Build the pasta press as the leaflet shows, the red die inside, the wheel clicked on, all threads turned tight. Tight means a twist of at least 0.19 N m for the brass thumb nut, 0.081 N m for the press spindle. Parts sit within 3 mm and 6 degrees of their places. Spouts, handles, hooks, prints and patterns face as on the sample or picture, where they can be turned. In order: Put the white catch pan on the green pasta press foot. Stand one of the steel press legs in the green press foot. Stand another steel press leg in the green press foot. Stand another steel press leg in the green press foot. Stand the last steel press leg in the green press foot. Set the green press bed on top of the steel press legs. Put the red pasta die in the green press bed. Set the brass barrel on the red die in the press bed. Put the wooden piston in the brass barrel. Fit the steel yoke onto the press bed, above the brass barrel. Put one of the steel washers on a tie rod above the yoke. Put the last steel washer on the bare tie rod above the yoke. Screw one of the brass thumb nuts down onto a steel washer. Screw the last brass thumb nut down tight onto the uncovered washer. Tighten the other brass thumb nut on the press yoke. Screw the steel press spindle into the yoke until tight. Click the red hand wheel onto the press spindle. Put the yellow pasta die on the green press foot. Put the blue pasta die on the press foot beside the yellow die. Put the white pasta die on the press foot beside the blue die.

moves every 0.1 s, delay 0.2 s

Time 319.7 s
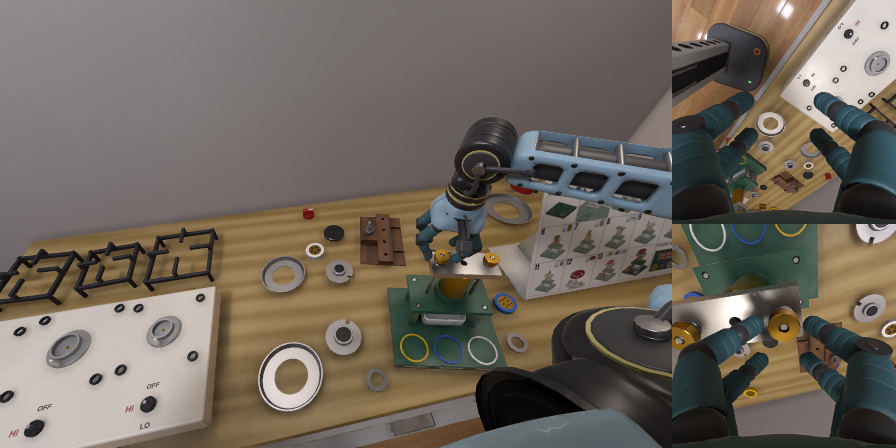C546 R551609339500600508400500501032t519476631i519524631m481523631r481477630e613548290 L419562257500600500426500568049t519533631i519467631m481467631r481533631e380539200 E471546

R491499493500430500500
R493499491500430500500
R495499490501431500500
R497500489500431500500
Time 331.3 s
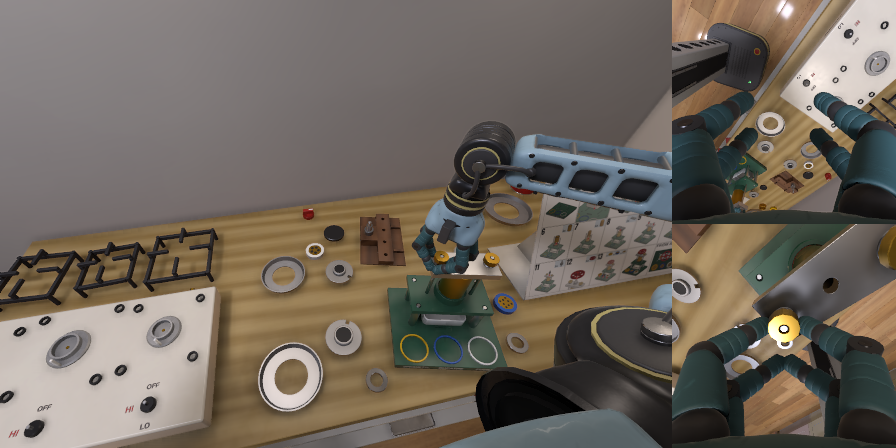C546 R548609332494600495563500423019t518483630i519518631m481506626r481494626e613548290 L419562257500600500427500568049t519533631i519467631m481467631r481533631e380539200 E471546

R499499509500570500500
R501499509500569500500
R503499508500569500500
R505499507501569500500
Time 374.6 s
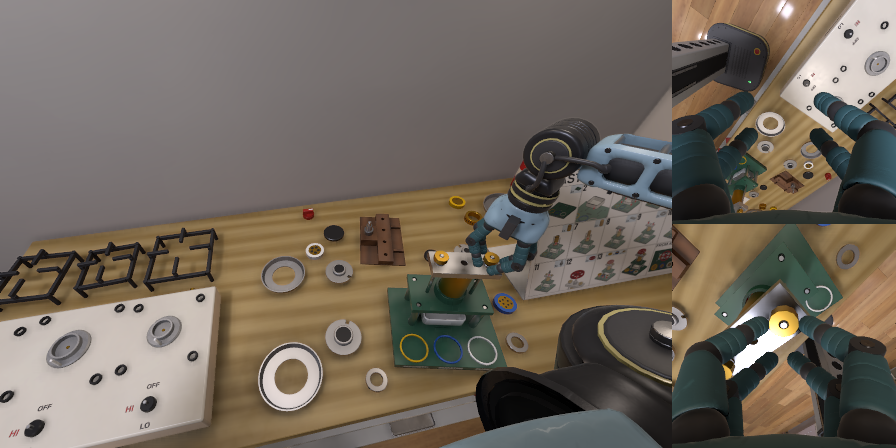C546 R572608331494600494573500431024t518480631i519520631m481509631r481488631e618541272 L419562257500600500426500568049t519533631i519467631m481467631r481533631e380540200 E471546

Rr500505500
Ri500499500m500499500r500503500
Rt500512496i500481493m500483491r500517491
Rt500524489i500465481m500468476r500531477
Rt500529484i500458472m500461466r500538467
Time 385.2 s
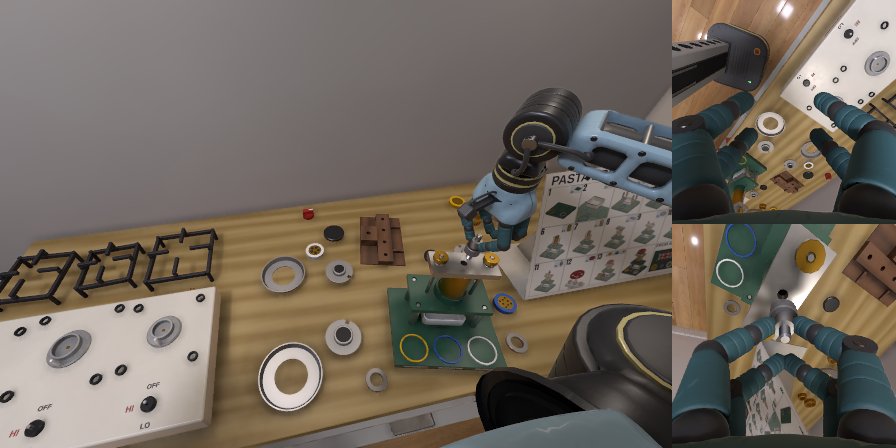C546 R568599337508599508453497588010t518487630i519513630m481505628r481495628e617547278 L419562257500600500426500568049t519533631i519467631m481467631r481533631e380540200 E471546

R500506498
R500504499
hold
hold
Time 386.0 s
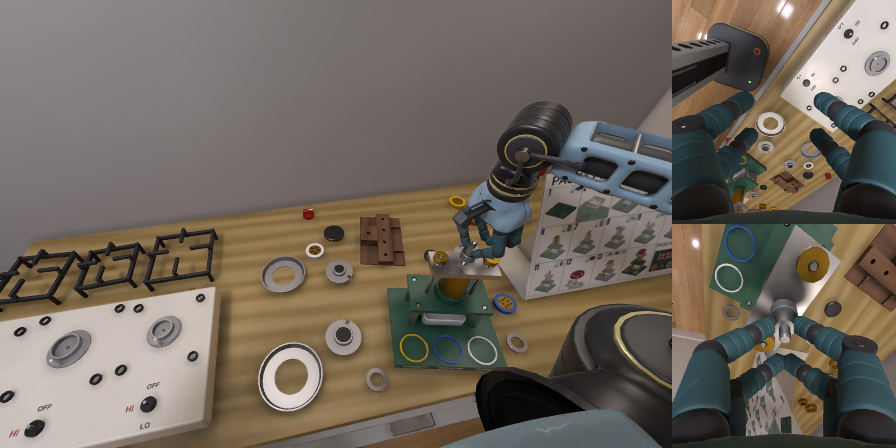C546 R567602336508599508453497588010t518487630i519513630m481505628r481495628e617547278 L419562257500600500426500568049t519533631i519467631m481467631r481533631e380540200 E471546

R501506495500523500500
R501504493500544500500
R501501490500560500500
R500500490500566500500e499503506
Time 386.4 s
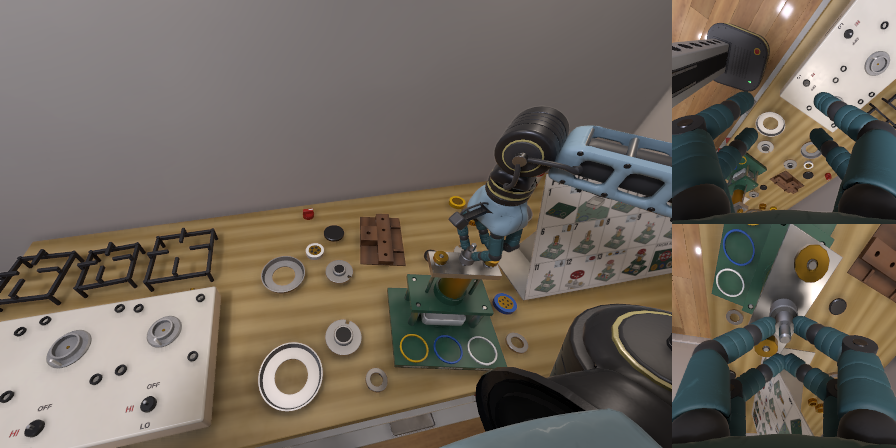C546 R568604335509599506474497597010t518487630i519514630m481505628r481495628e617547279 L419562257500600500426500568049t519533631i519467631m481467631r481533631e380540200 E471546

R498499489500568500500
R497499490500568500500t500518492i500469482
R495499491500568500500
R493499492500568500500
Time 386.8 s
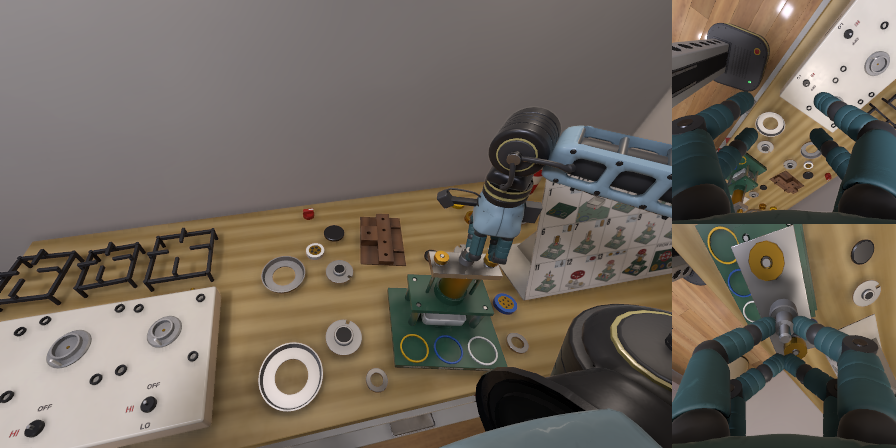C546 R567604332511599497551497586010t518487630i519514630m481505628r481495628e617547281 L419562257500600500426500568049t519533631i519467631m481467631r481533631e380540200 E471546

R492499494500568500500
R491499496500568500500i499470482m500480488r500520487e499503504
R491499497500568500500e500502501
R491499499500568500500t500518492i499471483m500481488r500520488e500501500
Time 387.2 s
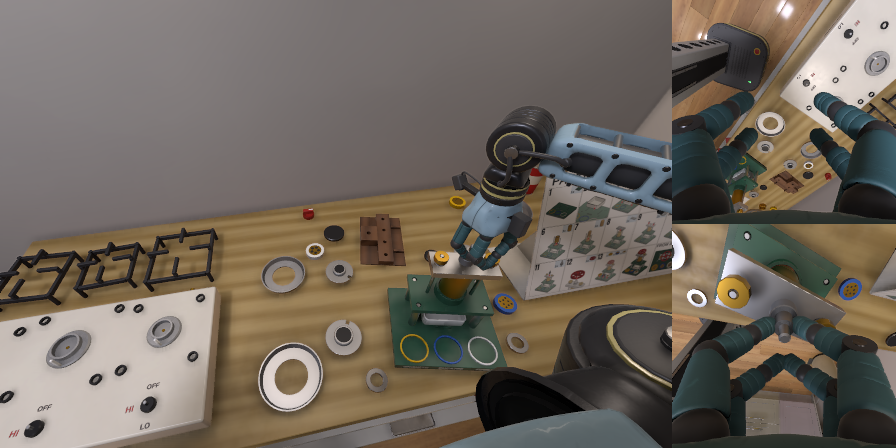C546 R564604330505599490597497522010t518487630i519513630m481505628r481495628e616547282 L419562257500600500426500568049t519533631i519467631m481467631r481533631e380540200 E471546

R491499501500569500500e501500498
R492499503501569500500e500499498
R493499505500568500500e501498497
R495499506500568500500e501498496
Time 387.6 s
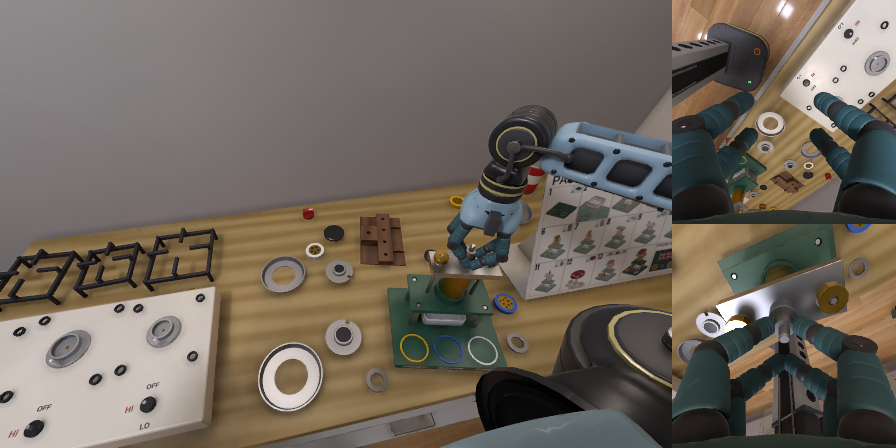C546 R561604331496599489583497444010t519487630i519513630m481505628r481495628e616547282 L419562257500600500427500568049t519533631i519467631m481467631r481533631e380539200 E471546

R496499507500568500500e501499496
R498499508500568500500e502499494
R500499508500568500500e501498495
R502499508500568500500e501497495
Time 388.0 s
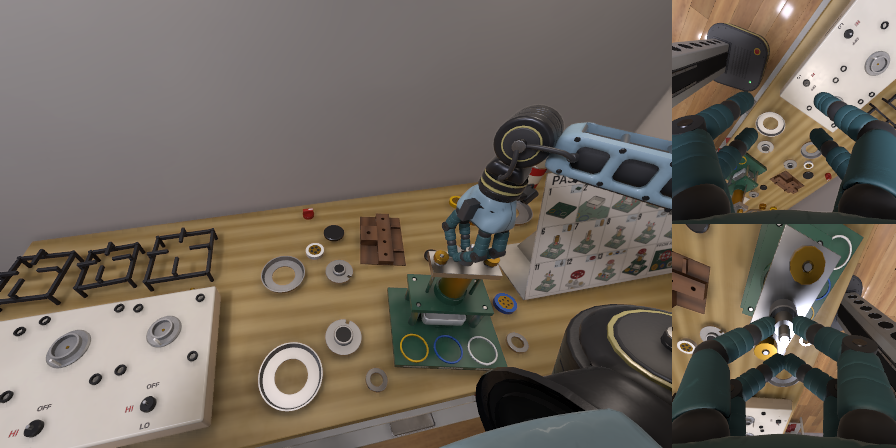C546 R559604334490599495516497401010t518487630i519513630m481505628r481495628e617546280 L419562257500600500427500568049t519533631i519467631m481467631r481533631e380539200 E471546

R503499508500568500500e502497494
R505499507500568500500
R507499506500568500500
R508499504500568500500t500517492i499471483m500482489r500519488
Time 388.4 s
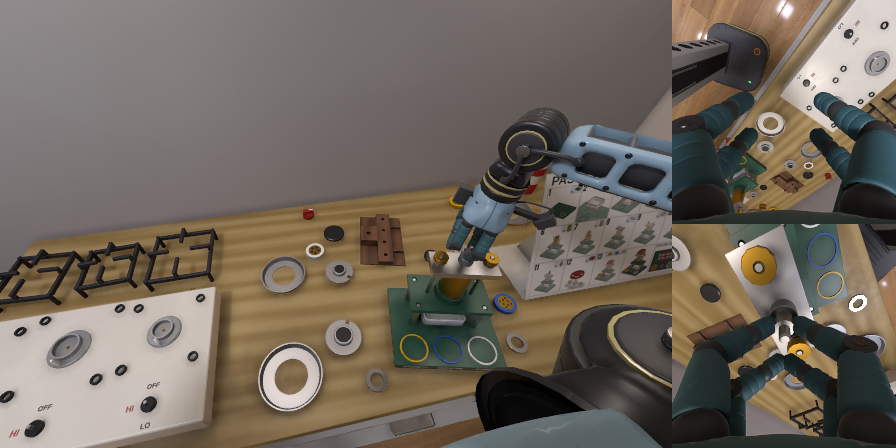C546 R560605337489599504440497420010t518487630i519513630m481505628r481495628e617546278 L419562257500600500426500568049t519533631i519467631m481467631r481533631e380540200 E471546

R509499502500568500500e501498496
R510499501500569500500t500513495i499478489m500486492r500514492
R510499499500569500500t500504499i500492497m500495498r500505498
R509499497500565500500t500499500i500501500m500501500r500499500
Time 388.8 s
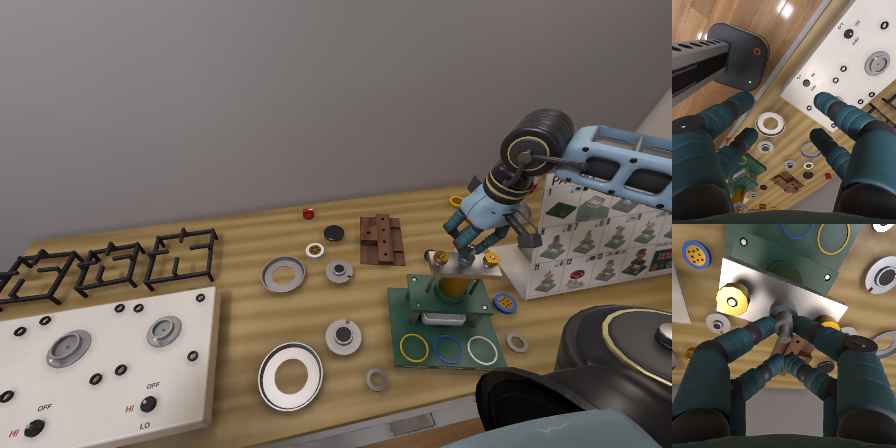C546 R563605339496599510401497489010t518487630i519514631m481505628r481495628e617544277 L419562257500600500427500568049t519533631i519467631m481467631r481533631e380539200 E471546

R507500497500545500500t500497500i500503500m500503500r500497500
R504500498500524500500t500496500i500504500m500504500r500496500
hold
Rt500499500
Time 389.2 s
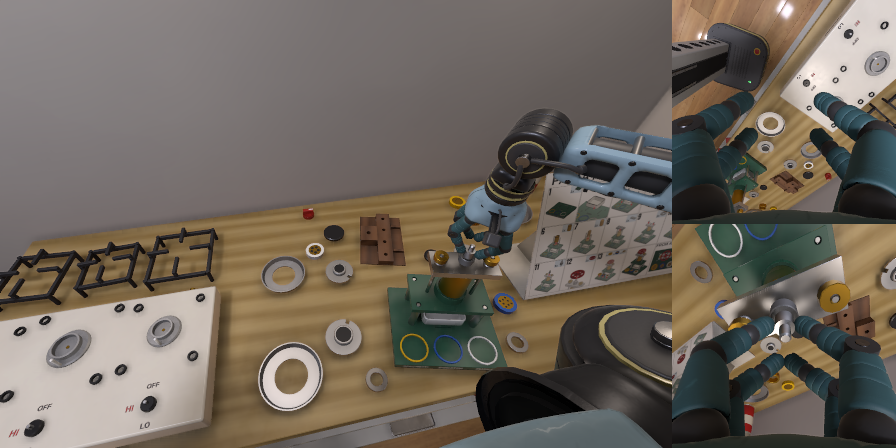C546 R566605338502599511412497547017t518484631i519517631m481508628r481492628e617543277 L419562257500600500427500568049t519533631i519467631m481467631r481533631e380539200 E471546

Rt500499500m500506501r500494501
R499499499500496500500t500499500m500507502r500493502
R496499500500477500500m500507502r500493502
R493499500500455499500t500499500m500505502r500495502e502504499
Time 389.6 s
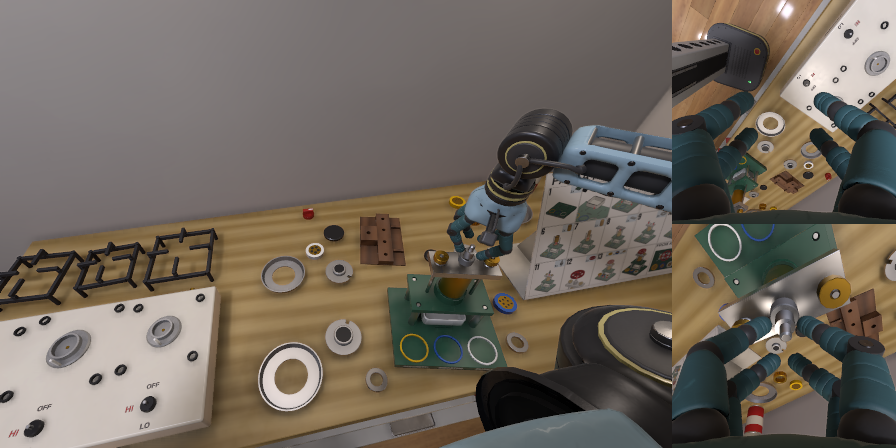C546 R566605338503599511412497548020t518482631i519519631m481514629r481486629e617543277 L419562257500600500426500568049t519533631i519467631m481467631r481533631e380539200 E471546

R491500500500438499500i500501500r500496501e500505502
R490500499500432499500m500502501e501504501
R490499497501431499500e500502501
R491499495501431499500e501503500
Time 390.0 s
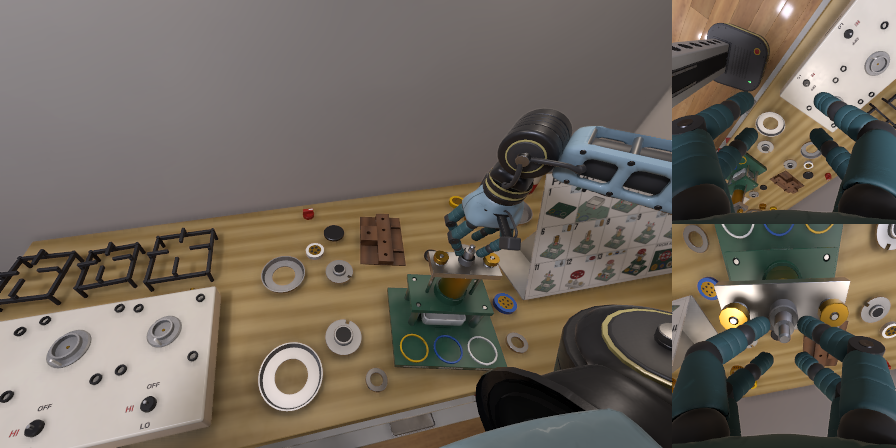C546 R563605339497599510401498488022t518481631i519519631m481518631r481481631e617544278 L419562257500600500426500568049t519533631i519467631m481467631r481533631e380540200 E471546

R492499493501431499500m500501500
R493499491501430499500
R495499490501430500500
R497499489501430500500
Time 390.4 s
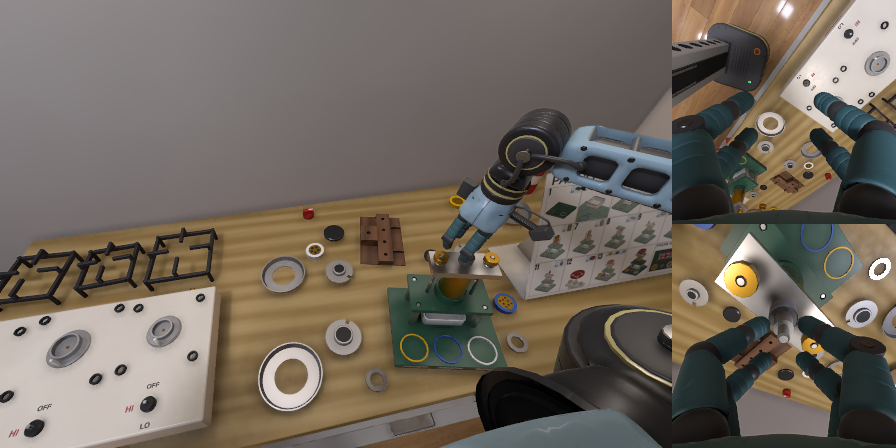C546 R560604337491599506442499419022t518481631i519520631m481519631r481481631e617545278 L419562257500600500426500568049t519533631i519467631m481467631r481533631e380539200 E471546

R499500489501431500500e500503502
R501500489501431500500e500505503
R503499489500431500500e499505505
R505499490500431500500e499504505
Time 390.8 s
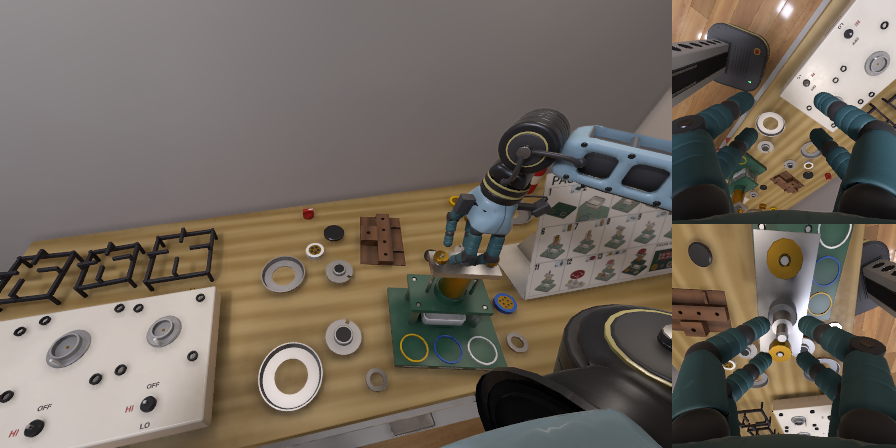C546 R559605333489599498521501402022t518481631i519520631m481519631r481481631e617546279 L419562257500600500427500568049t519533631i519467631m481467631r481533631e380539200 E471546

R507499491500431500500
R508500493500430500500
R509500494500430499500
R510500497500430499500
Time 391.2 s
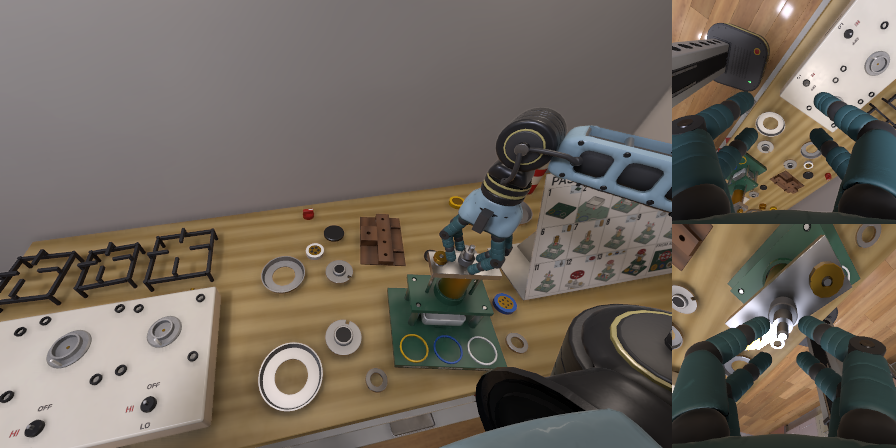C546 R561605330494599491586500449022t518481631i519520631m481520631r481481631e617547280 L419562257500600500426500568049t519533631i519467631m481467631r481533631e380540200 E471546

R510499499500431500500e499503504
R510499501500431500500e499502503
R509499503500431500500e500503502
R508500504500431500500e500501501
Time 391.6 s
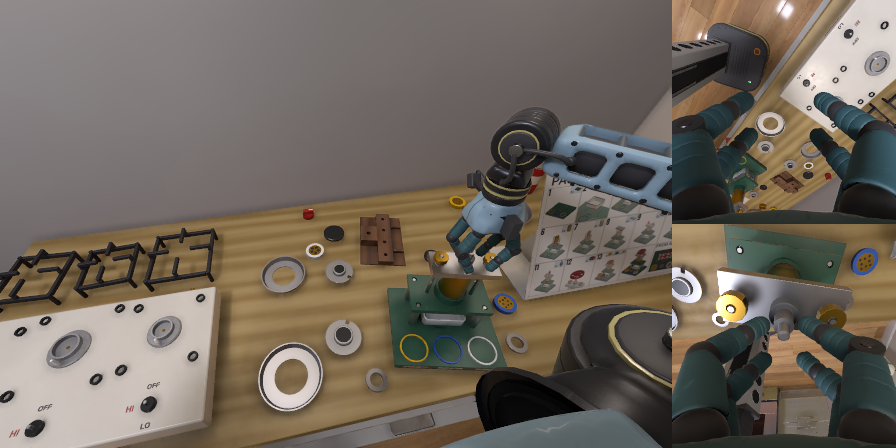C546 R565605330503599490596500529022t518481631i519520631m481520631r481481631e617547281 L419562257500600500426500568049t519533631i519467631m481467631r481533631e380540200 E471546

R507499506500431500500e500500500
R505499507500430500500e500501500
R503499508500430500500
R502500509500430500500t500504500i500495500m500495500r500505500
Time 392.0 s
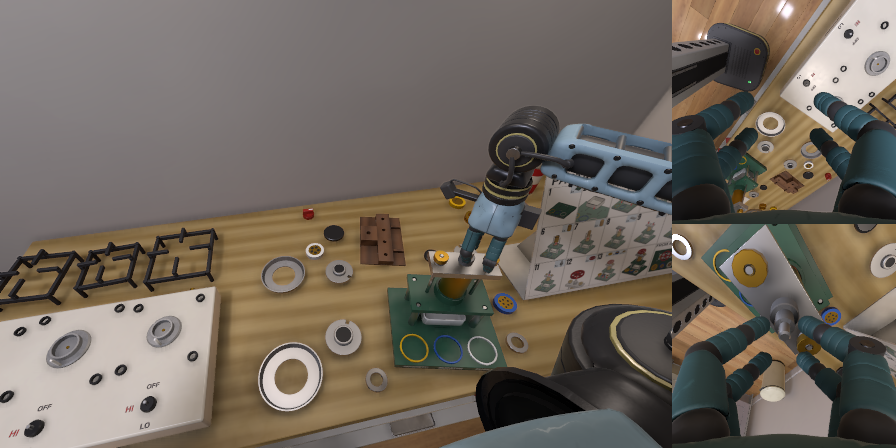C546 R567604332510599495543500590022t518481631i519520631m481520631r481481631e617547281 L419562257500600500427500568049t519533631i519467631m481467631r481533631e380539200 E471546

R500500509500431500500
R498499508501435500500t500504500i500495500m500495500
R498499505501454499500t500504500i500495500m500496500r500504500
Rt500505499i500490497m500491497r500509497
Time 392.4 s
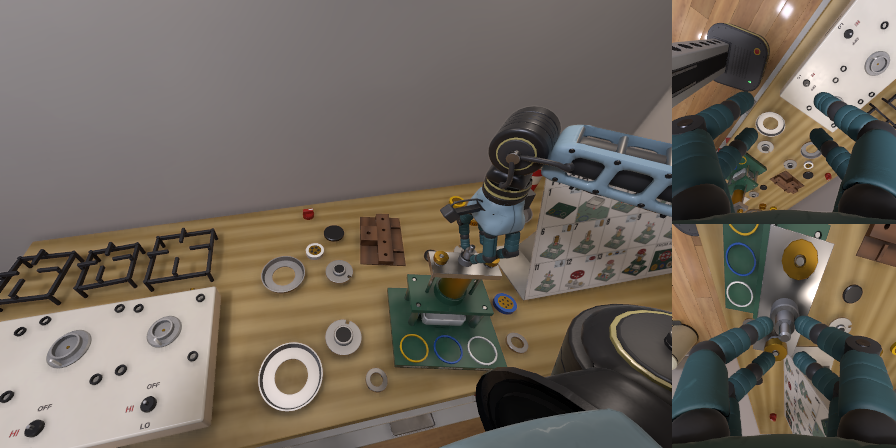C546 R567605336510599504464500593015t518485631i519516631m481515631r481485631e617547280 L419562257500600500426500568049t519533631i519467631m481467631r481533631e380540200 E471546

R499500499500492500500t500516492i500473486m500475487r500525487
Rt500525485i500461473m500465475r500535475
Rt500522488i500465477m500474482r500526482
Ri500465478m500475484r500524484
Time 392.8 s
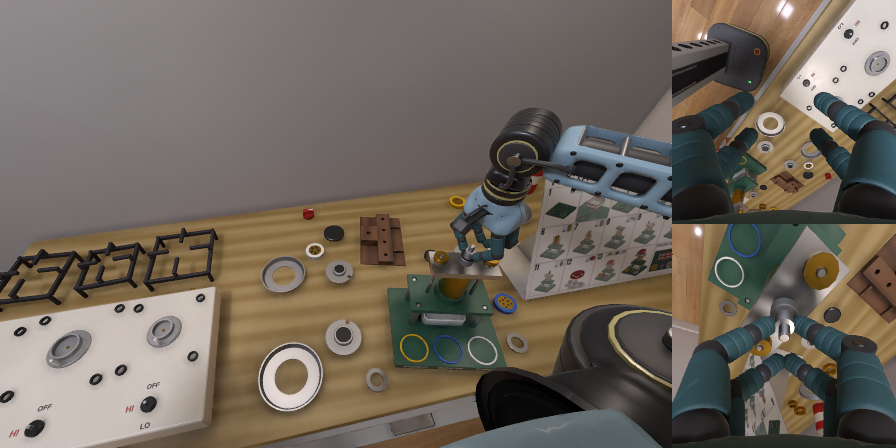C546 R567605337509599506445500583010t518488630i519514631m481505627r481495627e617546280 L419562257500600500426500568049t519533631i519467631m481467631r481533631e380540200 E471546

R500498498500504500500m500476484
R501499496500523500500t500521490i500466479r500524485e500503502
R502499492500545500500e499504504
R502499490500561500500t500520490i500467480m500477485r500523485e499505505
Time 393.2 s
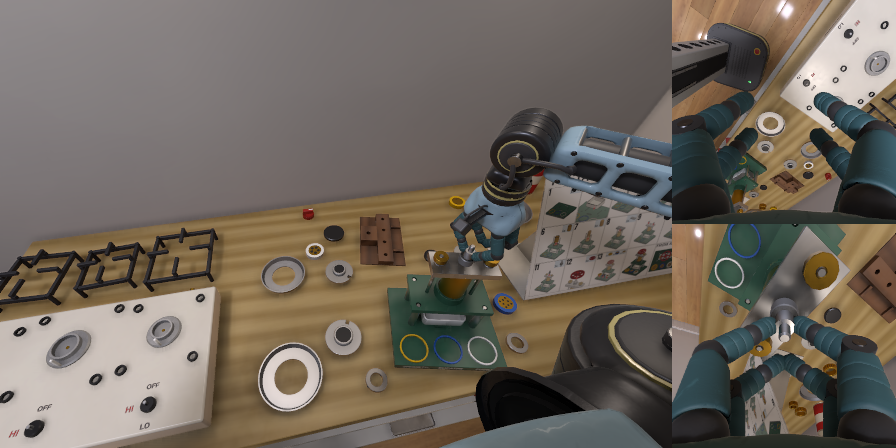C546 R567605336509599506451500587009t518488630i519513631m481505627r481495627e617546280 L419562257500600500426500568049t519533631i519467631m481467631r481533631e380539200 E471546

R501499489500567500500r500522485
R499499488500569500500t500519491i500469482m500478487r500521487
R497499489500569500500m500479487
R495499490500569500500t500518491
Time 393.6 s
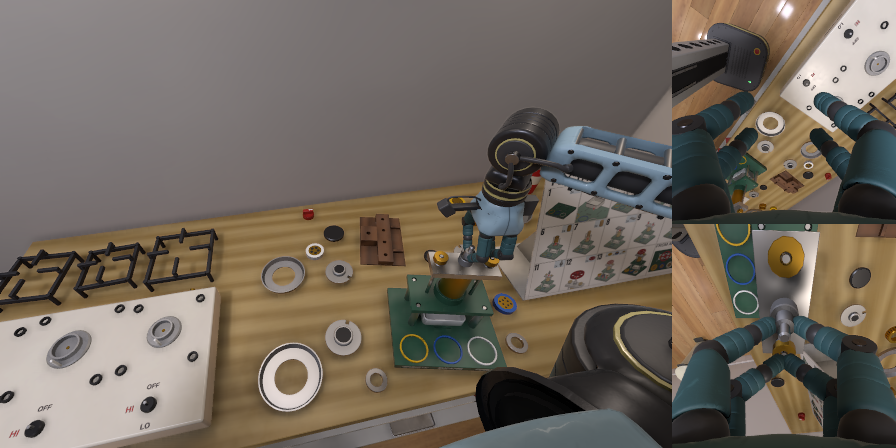C546 R568605333511599498524500597010t518487630i519514631m481505628r481495627e617548281 L419562257500600500426500568049t519533631i519467631m481467631r481533631e380540200 E471546

R494499491500569500500i500470483m500480488r500520488
R492499492500569500500t500518492
R491499494500570501500e500503499
R490499496500570501500
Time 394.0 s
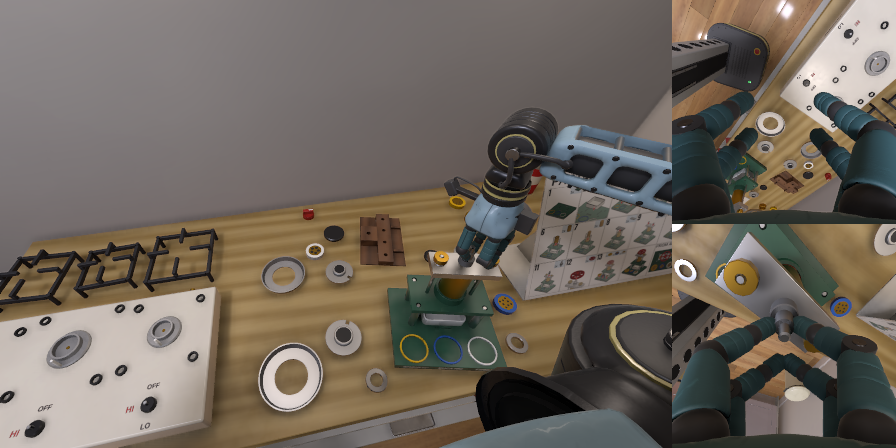C546 R565605330506599491588500548010t518487630i519514631m481505628r481495628e617547281 L419562257500600500426500568049t519533631i519467631m481467631r481533631e380540200 E471546

R490499498500569501500
R491499500500569500500t500517492i500472484m500481489r500519489
R491499502500569500500
R492499504500569500500i500472485m500482489r500518490
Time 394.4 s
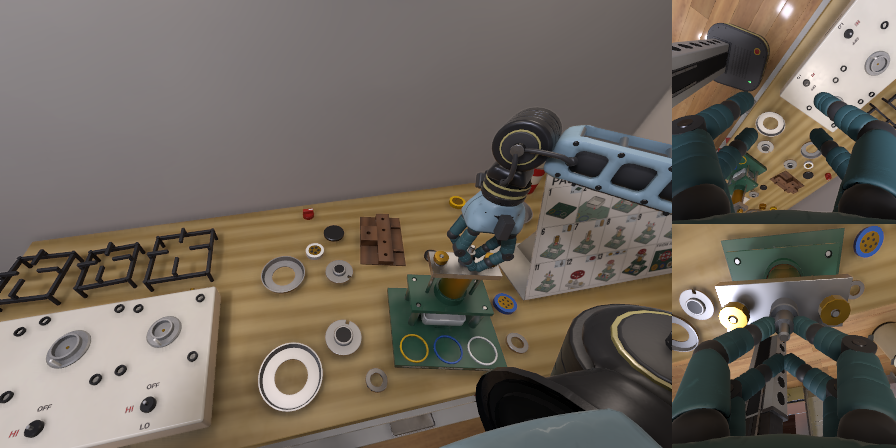C546 R562605330496599490595500468010t518487630i519513631m481505628r481495628e617547280 L419562257500600500426500568049t519533631i519467631m481467631r481533631e380539200 E471546

R493499505500569500500i500473485e502499495
R495499506500569500500e502500495
R497499507500569500500t500517492e500500498
R499499508500570500500e501497496
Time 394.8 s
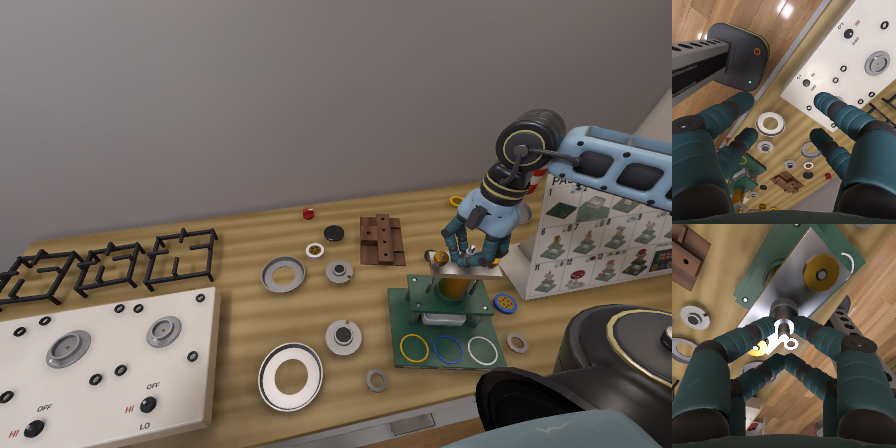C546 R559605332490599495541500409010t518487630i519513631m481505628r481495628e617546279 L419562257500600500427500568049t519533631i519467631m481467631r481533631e380539200 E471546

R501499508501570500500e500497497
R503499508501570500500e500498498
R504499507500569500500e500498500
R506499506500569500500e499498502
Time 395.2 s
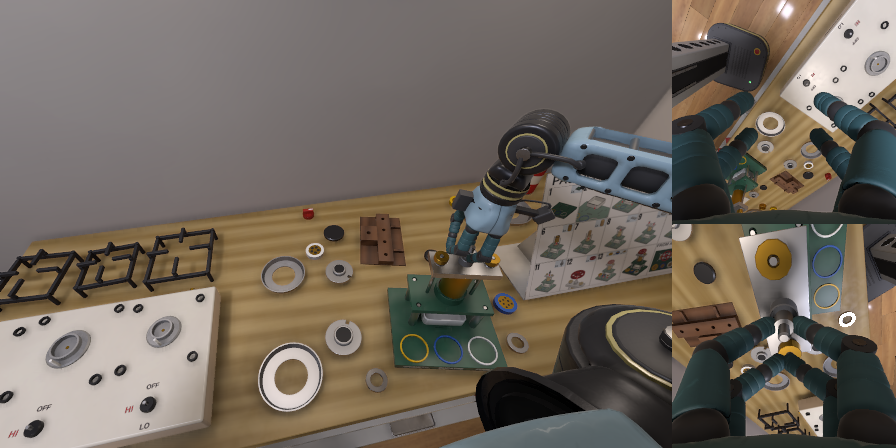C546 R559605336490599504460500408010t518487630i519513631m481505628r481495628e617545278 L419562257500600500426500568049t519533631i519467631m481467631r481533631e380539200 E471546

R508499504500569500500e499499502
R509499502500569500500
R509499501500569500500t500512495i500479490m500487493r500513493
R510499499500569500500t500504499i500493498m500495498r500505498
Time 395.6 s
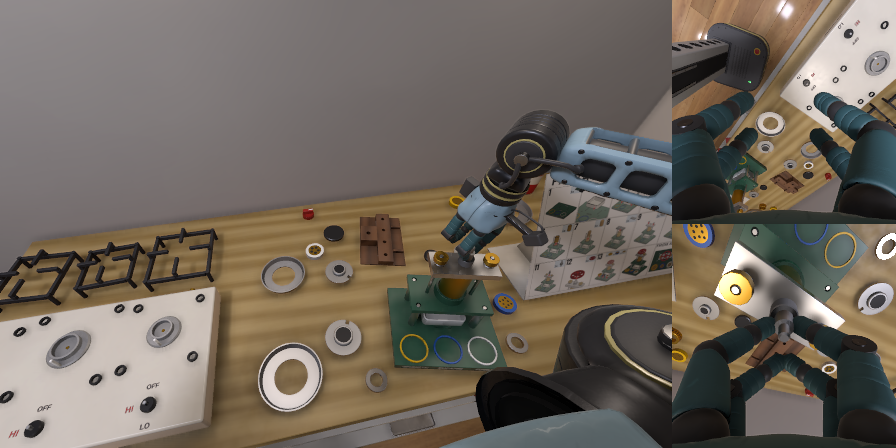C546 R562605338496599510406500467010t518487630i519513631m481505628r481495628e617545278 L419562257500600500426500568049t519533631i519467631m481467631r481533631e380540200 E471546

R509499497500566499500t500499500i500501500m500501500r500499500
R506499496501547499500t500497500i500503500m500503500r500497500
R503499497t500496500i500504500m500504500r500496500
R501499498500508500500
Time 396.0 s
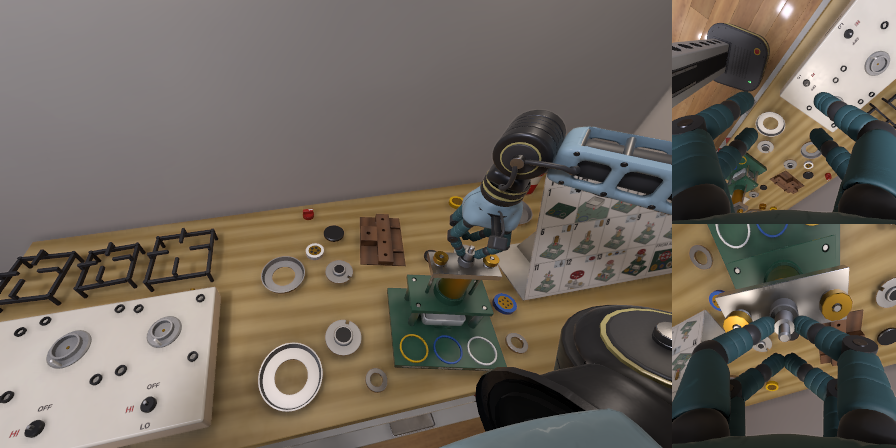C546 R565605338505599510409500541015t518485631i519516631m481507628r481493628e617544279 L419562257500600500426500568049t519533631i519467631m481467631r481533631e380540200 E471546

Rm500506501r500494501
Rt500499500m500507502r500493502
R500500500500496500500t500499500m500507502r500493502
R497500500500477500500m500506502r500494502e501504499
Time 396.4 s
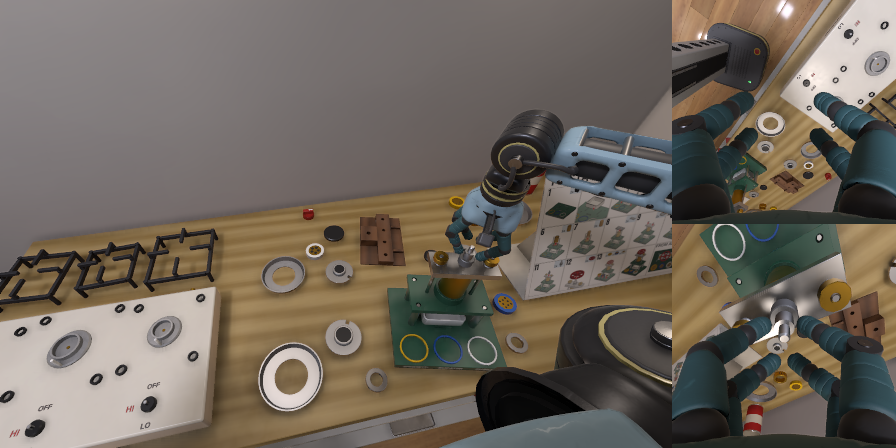C546 R565605338505599510412500547020t518482631i519519631m481513629r481487629e617544279 L419562257500600500426500568049t519533631i519467631m481467631r481533631e380540200 E471546

R494500501500455500500
R491499500500438500500i500501500
R490499498500432500500t500499500
R490499496501431500500m500501500r500499500
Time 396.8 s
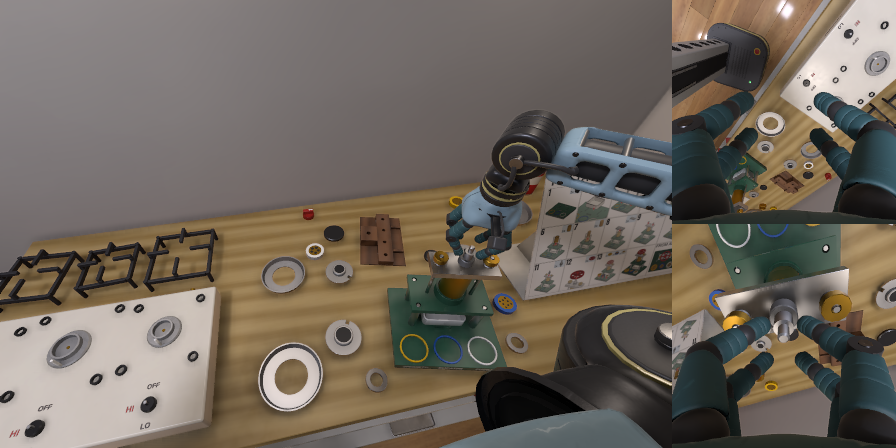C546 R564605339501599511400500507021t518481631i519519631m481518631r481482631e617545279 L419562257500600500427500568049t519533631i519467631m481467631r481533631e380540200 E471546

R491500495500431500500e501504499
R492500493500431500500
R494499491500430500500
R496499490500430500500
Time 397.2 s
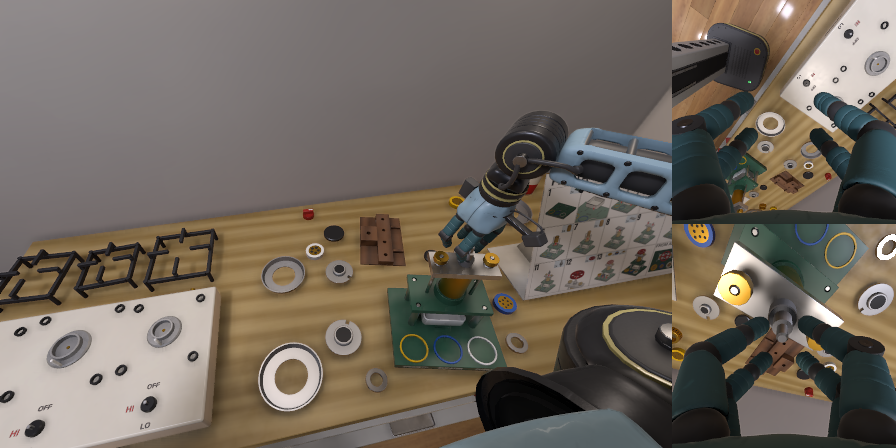C546 R560605338493599508427500431023t518480631i519520632m481519631r481481631e617545278 L419562257500600500426500568049t519533631i519467631m481467631r481533631e380540200 E471546

R498499489500430500500
R499500489500431500500e500505503
R501500489500431500500
R503500490500431500500
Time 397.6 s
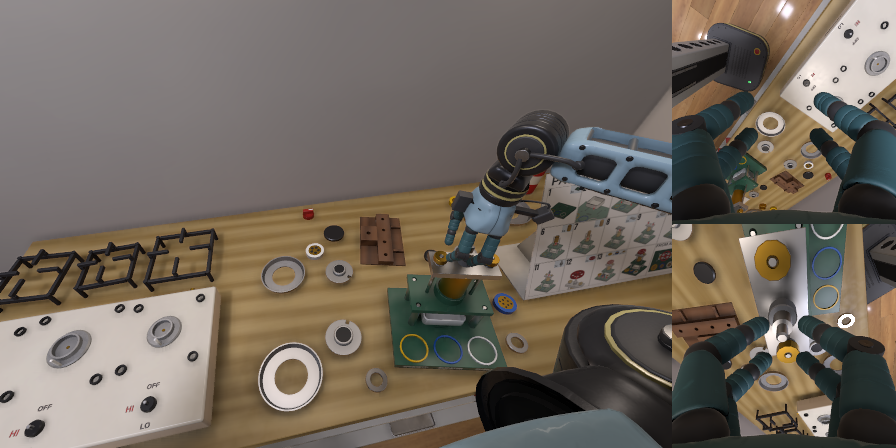C546 R559605334489599500502500400023t518480631i519520631m481519631r481481631e617545279 L419562257500600500427500568049t519533631i519467631m481467631r481533631e380540200 E471546

R506499491500430500500
R507499492500430500500
R508499493500430500500
R509500494500431500500e499503504
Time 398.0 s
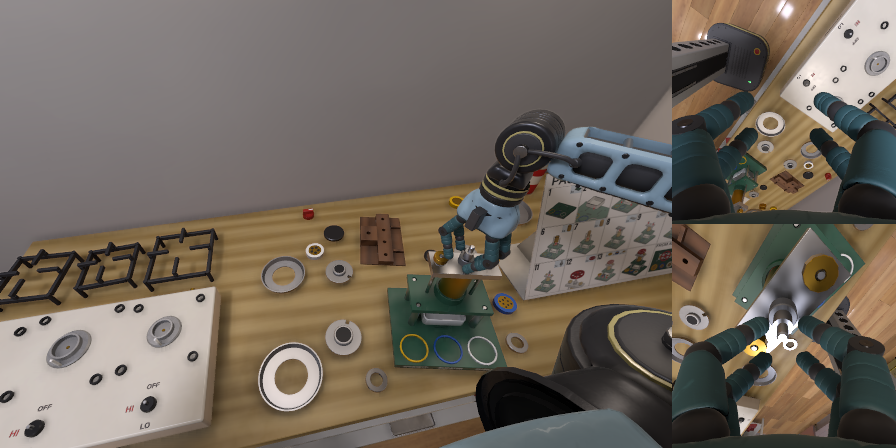C546 R560605331493599492575500434023t518480631i519520632m481519631r481481631e617546280 L419562257500600500426500568049t519533631i519467631m481467631r481533631e380540200 E471546

R510500496500431500500e498504505
R510500499500431500500e499505504
R510499501500430500500
R510500503500430500500
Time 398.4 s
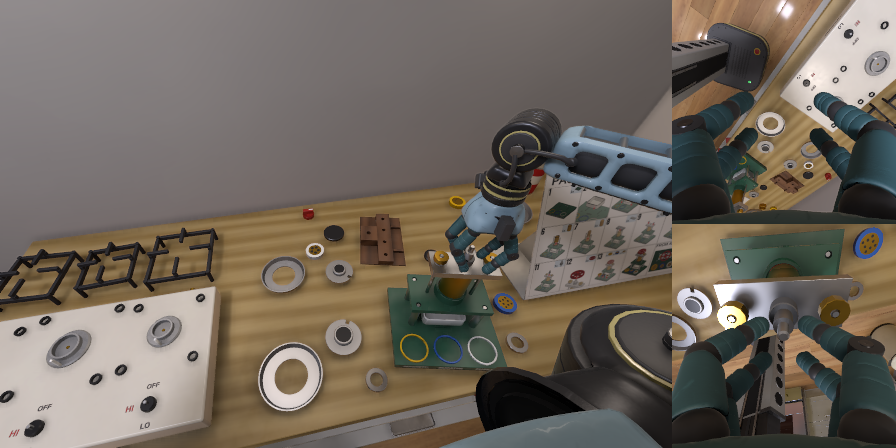C546 R564605330501599490599500510023t518480631i519520631m481519631r481481631e617547281 L419562257500600500427500568049t519533631i519467631m481467631r481533631e380540200 E471546

R508499505500431500500
R507499506500431499500
R505499507500431499500
R503499508500431500500e500503500
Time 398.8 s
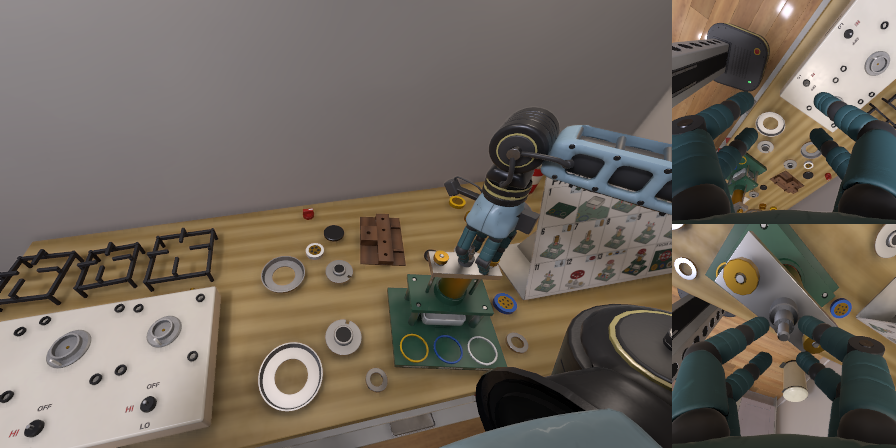C546 R567605332509599494559500580023t518480631i519520632m481519631r481481631e616547281 L419562257500600500426500568049t519533631i519467631m481467631r481533631e380539200 E471546

R501500509500431500500t500504500i500494499m500495500r500505500
R499500509500430500500
R498500508500434500500t500504501i500494500m500495500r500505500
R498499505500453500500t500504500i500496500m500496500r500504500
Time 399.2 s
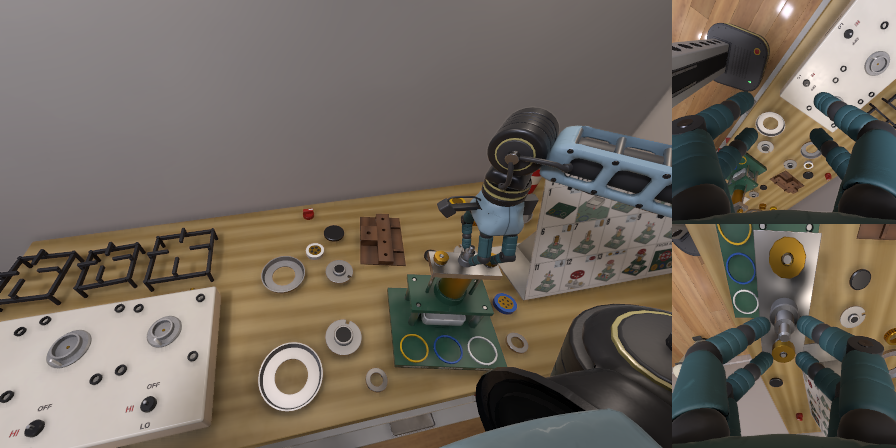C546 R568605335511599502481500598016t518483631i519516631m481516631r481484631e617547281 L419562257500600500427500568049t519533631i519467631m481467631r481533631e380540200 E471546

Rt501500500i500498500m500499500r500501500
Rt500510495i500483492m500484493r500516493
Rt500519490i500469482m500471483r500529483
Rt500522488i500465477m500469479r500531479
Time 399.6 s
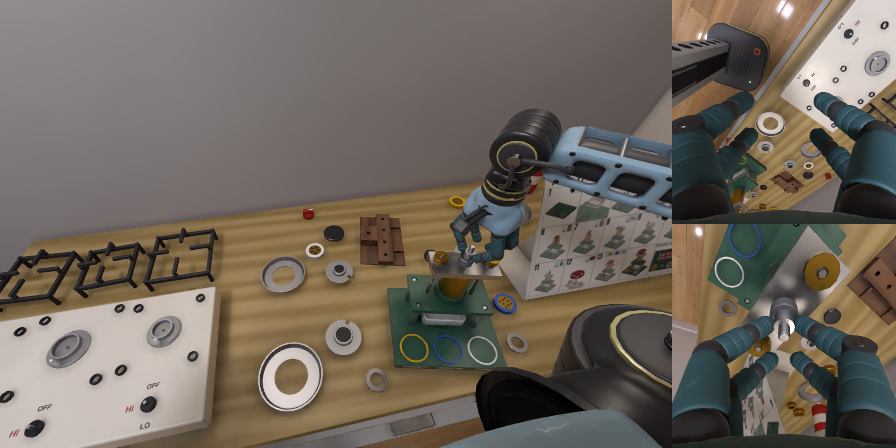C546 R567605337509599506443500582012t519486631i519514631m481511630r481490630e617547280 L419562257500600500426500568049t519533631i519467631m481467631r481533631e380540200 E471546

R500499498500504500500t500520490i500467479m500476484r500524484
R501499495500523500500t500521490i500466479m500475484r500525484
R502498492500545500500t500522489i500465478m500474483r500525483
R502499490500561500500e500502503
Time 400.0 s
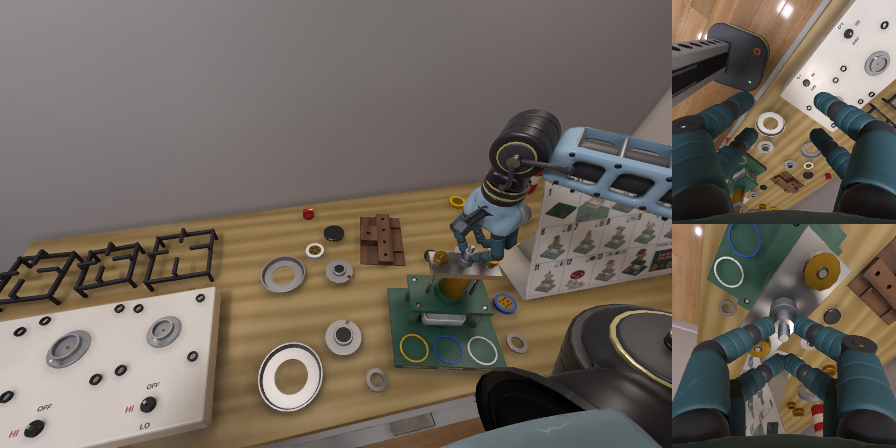C546 R567605337510599506449500586009t519487630i519513631m481505628r481495627e617547280 L419562257500600500426500568049t519533631i519467631m481467631r481533631e380540200 E471546

R501499489500567500500e499504504
R499499488500569500500t500521490i500466479m500476484r500524484
R497499489500570500500
R495499490500570500500
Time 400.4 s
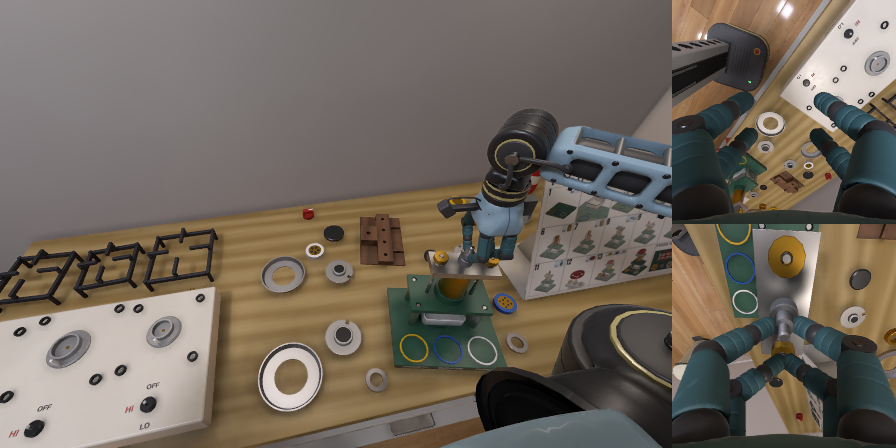C546 R568605333511599498522500597009t519487630i519513631m481505628r481495628e616547281 L419562257500600500426500568049t519533631i519467631m481467631r481533631e380539200 E471546

R493499491500569500500t500520490i500467480r500523485
R492499493500569500500i500468480m500477485
R491499494500569500500e501501498
R490499496500570500500e501502498
